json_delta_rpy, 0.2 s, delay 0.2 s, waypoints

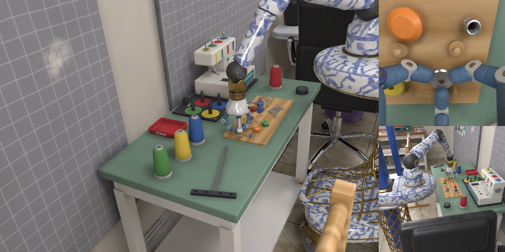R 417 385 747, 0 0 -100, 49 87 0, 21, tips 0 -20 132, 16 9 132, -16 9 132. Base. Camera -97 1457 1470, 49 -71 -50, -85 -52 -10

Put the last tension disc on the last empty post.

{"arm": {"position": {"x": -0.1, "y": -0.8, "z": 6.7}, "rotation": {"roll": -0.6, "pitch": 0.5, "yaw": 0.0}, "grip": 0.04, "thumb": {"thumb_x": 0.0, "thumb_y": 2.0, "thumb_z": -1.2}, "index": {"index_x": -3.7, "index_y": -1.7, "index_z": -2.2}, "middle": {"middle_x": 3.7, "middle_y": -1.7, "middle_z": -2.2}}, "base": {"forward": 0.0, "left": 0.1, "turn_left": 0.0}}
